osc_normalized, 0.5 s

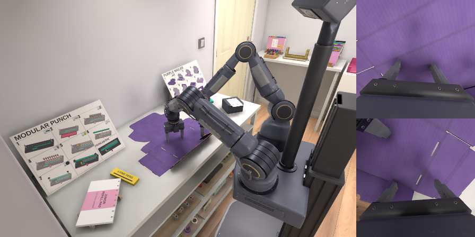R 446 -113 862, 0 0 -100, 35 -94 0, 100. L 572 18 835, 1 -1 -100, -61 -79 0, 80. Base. Camera -8 797 1594, 49 -69 -54, -84 -54 -6

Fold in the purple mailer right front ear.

[0.229, -0.498, 0.100, 0.063, 0.005, -0.351, -0.09, 0.000, -0.002, 0.000, 0.000, 0.000, 0.000, -0.45, 0.000, 0.000, 0.000]
